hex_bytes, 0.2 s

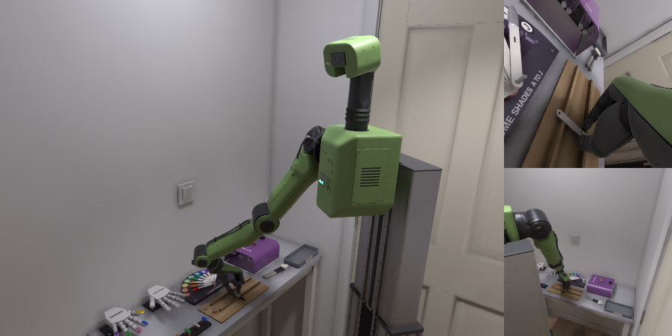R -40 872 1314, 30 94 -19, 74 -10 67, 3, tips 15 33 124, 16 60 125, 7 43 74, -10 40 66. Base. Camera 902, 1 26 96, 100 -3 0

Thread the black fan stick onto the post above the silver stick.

8127FC82580F7F37F8F83800800800800800800800800800800800800800800800
